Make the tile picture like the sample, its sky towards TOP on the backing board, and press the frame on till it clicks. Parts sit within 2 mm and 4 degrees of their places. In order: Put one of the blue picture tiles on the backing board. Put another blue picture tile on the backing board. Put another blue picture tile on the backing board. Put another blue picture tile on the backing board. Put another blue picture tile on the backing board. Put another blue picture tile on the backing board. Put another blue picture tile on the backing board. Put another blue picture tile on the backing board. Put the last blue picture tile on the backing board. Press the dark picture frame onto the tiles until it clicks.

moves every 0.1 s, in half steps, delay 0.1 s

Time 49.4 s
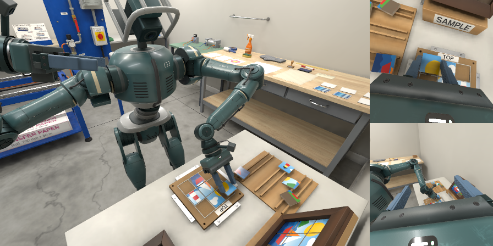C535 R456534347596516523526477406110e363586353 L541645349541574447421500439047e568569423

hold
hold
hold
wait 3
L502504501498500506500
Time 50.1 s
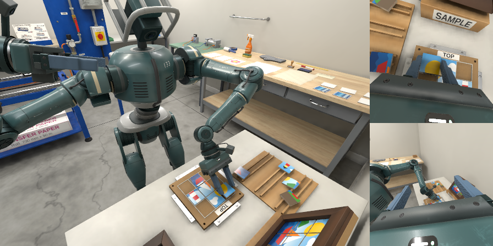C535 R456534347596516523526477406110e363586353 L540647349541574447421500439047e568571422

L502506501496500512500
L500510500497500510500
L500512500499500504507
L500508500
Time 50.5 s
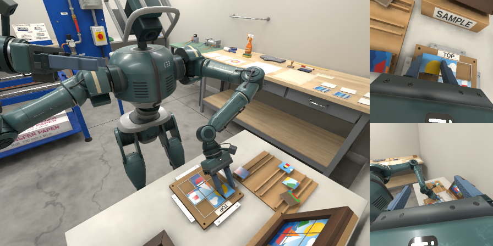C535 R456534347596516523526477406110e363586353 L541648349536576445421494439047e569572425

hold
hold
hold
hold
L503490500
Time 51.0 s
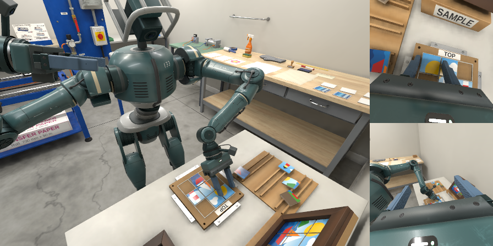C535 R456534347596516523526477406110e363586353 L541649349536576445421494439054e569573425

L510478500
L530468504
L553462507503500500500e525464539
L581462511504502501500e533464555
